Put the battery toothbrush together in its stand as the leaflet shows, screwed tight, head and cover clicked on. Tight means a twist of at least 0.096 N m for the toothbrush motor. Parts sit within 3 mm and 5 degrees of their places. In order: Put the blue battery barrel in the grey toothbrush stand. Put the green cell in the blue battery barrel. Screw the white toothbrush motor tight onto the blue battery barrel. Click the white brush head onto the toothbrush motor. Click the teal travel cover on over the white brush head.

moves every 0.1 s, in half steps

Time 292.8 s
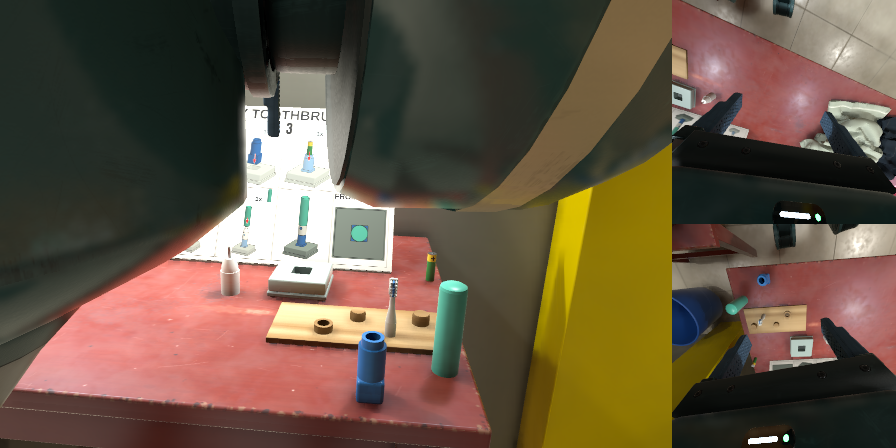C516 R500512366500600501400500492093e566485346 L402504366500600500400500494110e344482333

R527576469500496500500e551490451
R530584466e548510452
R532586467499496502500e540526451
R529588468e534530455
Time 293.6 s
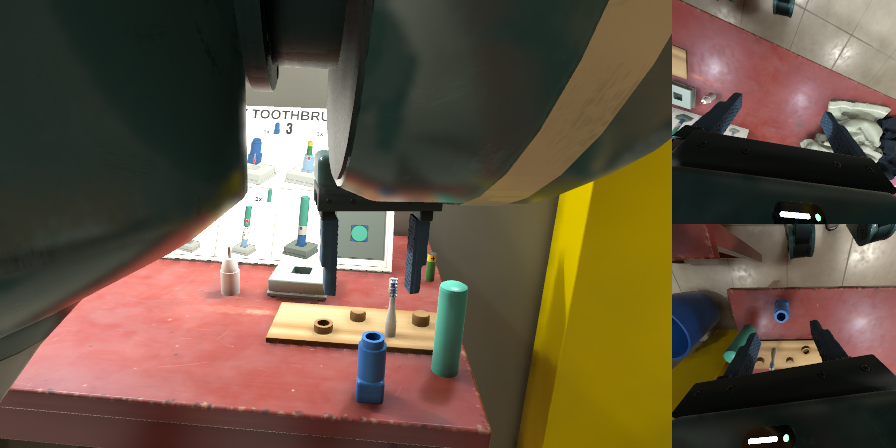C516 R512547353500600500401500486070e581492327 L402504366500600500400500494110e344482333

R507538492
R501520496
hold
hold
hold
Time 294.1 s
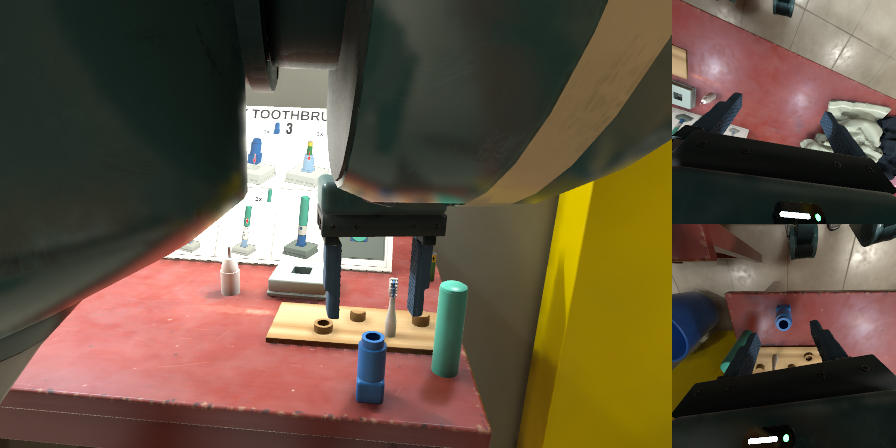C516 R512551352500600500401500486070e582494325 L402504366500600500400500494110e344482333

R501510498500500500488
R501522498
R501536498
R501546498500500500484
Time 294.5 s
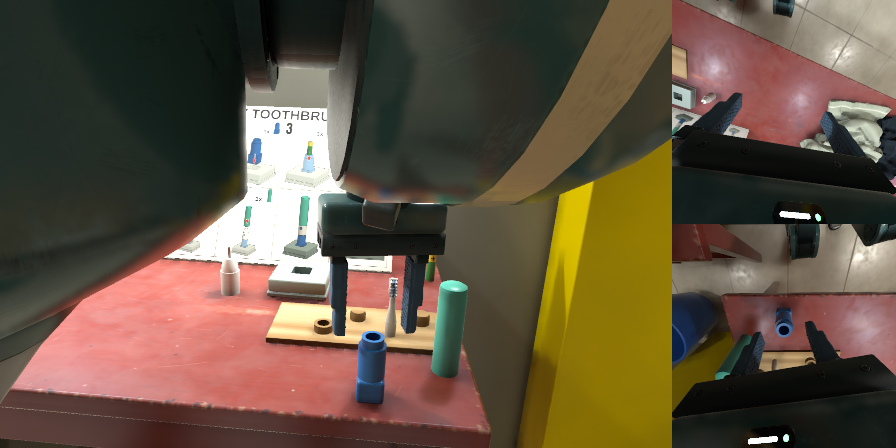C516 R512557352500600500401500486054e582496325 L402504366500600500400500494110e344482333

R499550497
R500548500
R500536500
R500522500
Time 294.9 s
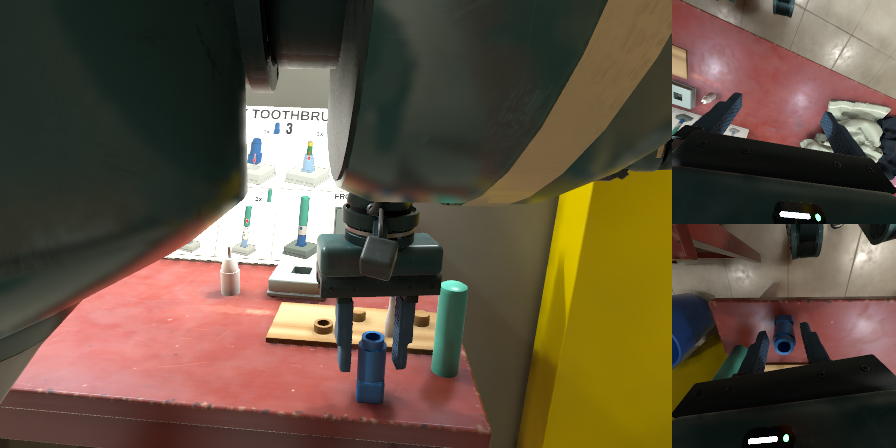C516 R512566352500600500401500486044e581499325 L402504367500600500400500494110e344482333

R500510500
hold
hold
R500500500500500500460
R500500500500500500460
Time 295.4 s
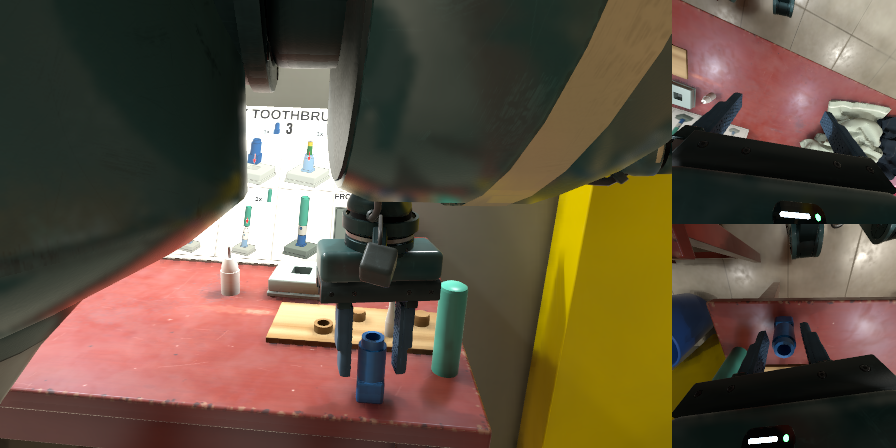C516 R512567352500600500401500486041e581500325 L402504366500600500400500494110e344482333

R500500500500500500460
hold
hold
hold
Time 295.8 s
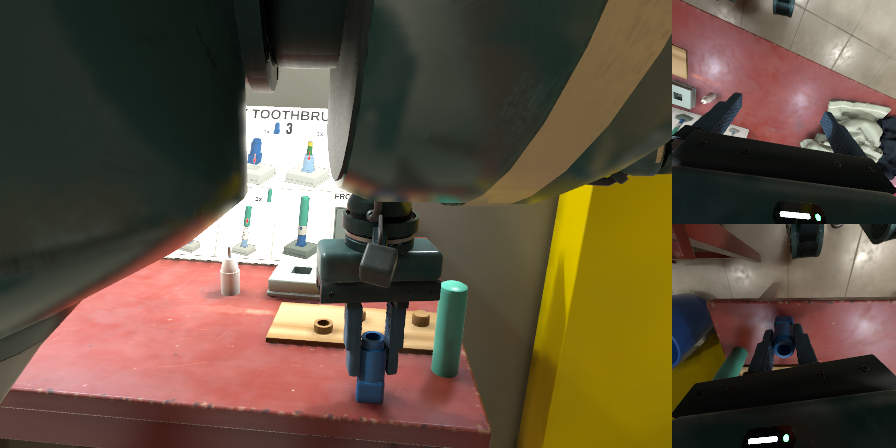C516 R512567352500600500401500486026e581500325 L402504366500600500400500494110e344482333

R498496499
R500480500
R497462503
R476454523
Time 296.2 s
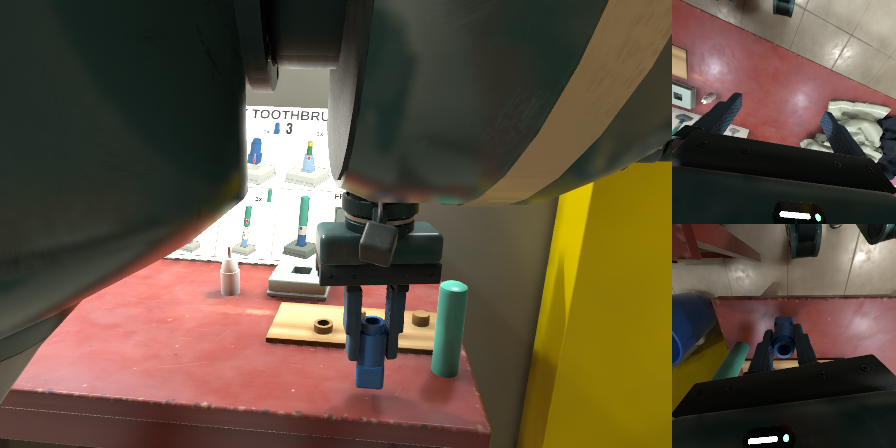C516 R511561352500600500401500486026e581498325 L402504366500600500400500494110e344482333

R451456544
R438466562
R435478570500502500500
R437486577
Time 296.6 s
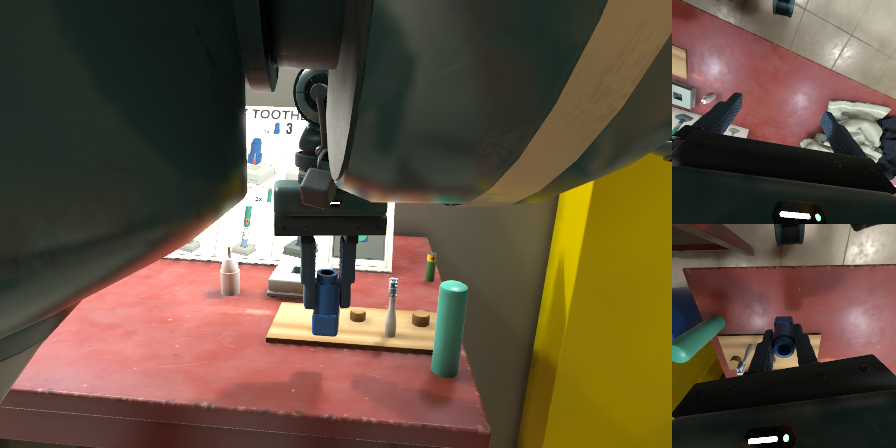C516 R499555366500600500401500487026e571499339 L402504366500600500400500494110e344482333

R444490581
R452490587
R462492590502502501500
R472496596
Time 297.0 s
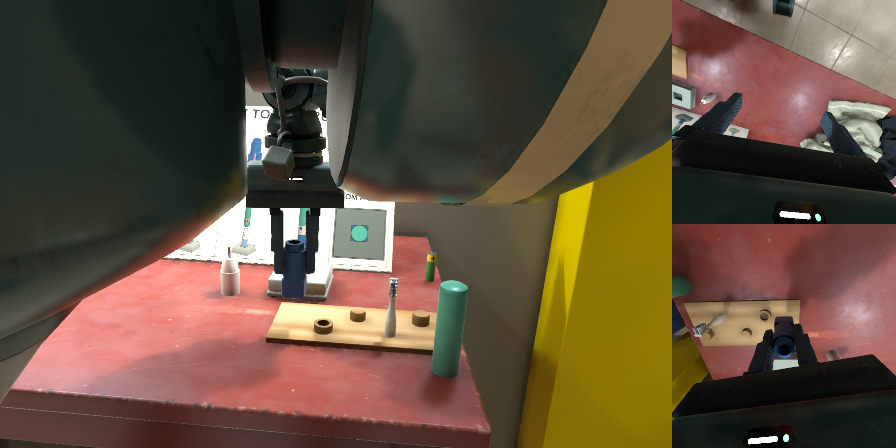C516 R489553385500600499401500488026e558500351 L402504366500600500400500494110e344482333

R481498600
R490500599
R499504600502502501500
R507508595
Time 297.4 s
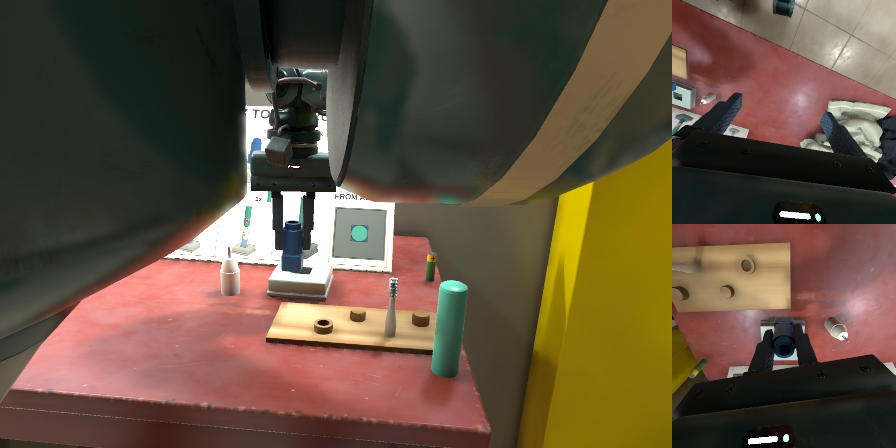C516 R488553406500600499401500489026e546499357 L402504366500600500400500494110e344482333

R511512583
R511514562
R509514540
R506510517
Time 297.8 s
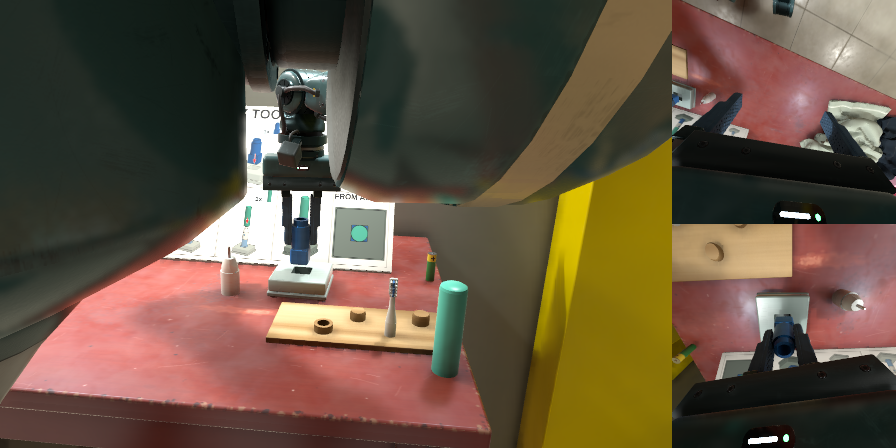C516 R490556417500600500401500489026e538499360 L402504367500600500400500494110e344482333

hold
R502502501
hold
R500500500500502500500
R500504500500504500500
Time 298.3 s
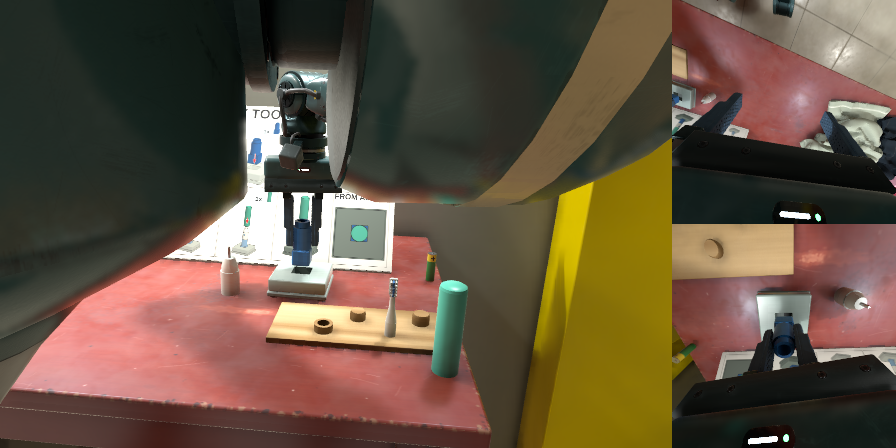C516 R490556418500600500401500489026e538499360 L402504367500600500400500494110e344482333

R501508503500506500500
R499510502
R500510500500502500500
R501512498
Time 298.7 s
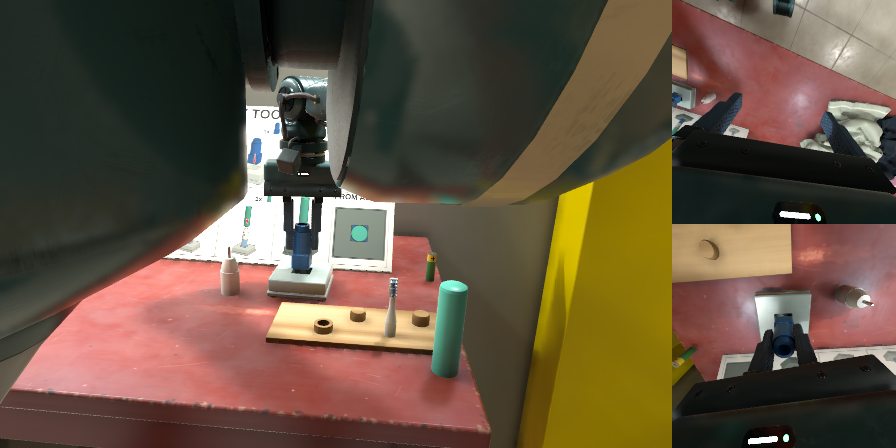C516 R490558418500600500400500492026e538500360 L402504367500600500400500494110e344482333

R500512500
R500512500
R500512500
R500512500
